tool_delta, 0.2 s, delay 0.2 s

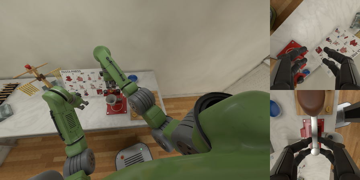R -165 513 419, 0 100 0, 8 0 -100, 9, tips 18 -13 145, 18 13 146, -18 19 145, -18 -18 145. L -377 556 310, -17 89 41, -76 -39 53, 45, tips 19 31 147, 18 -30 147, -18 -31 147, -18 30 147. Base. Camera 855, 0 81 59, 100 0 0

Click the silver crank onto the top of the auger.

R500499499500500500505t500497500i500503500m500503500r500497500 L500500500500500500501t500501500i500500500m500500500r500500500 B500500500
